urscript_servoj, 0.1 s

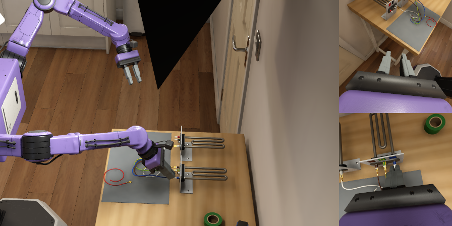R joints 115 26 50 70 82 52 32, 734 -202 868, 59 0 -81, 0 -100 0, 2. L joints 156 40 4 97 27 -53 106, 571 266 945, 35 -66 -67, -88 -47 0, 28. Torso joints 607. Camera 729 -1536 2205, 0 78 -62, 100 3 3
servoj([2.0024, 0.4518, 0.8795, 1.2302, 1.4233, 0.9148, 0.5652]) # right
rq_move(249) # right
servoj([2.7196, 0.6942, 0.0769, 1.6970, 0.4712, -0.9219, 1.8481]) # left
rq_move(180) # left
set_torso([0.607])

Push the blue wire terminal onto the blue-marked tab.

servoj([1.9999, 0.4491, 0.8812, 1.2230, 1.4258, 0.9155, 0.5600]) # right
rq_move(254) # right
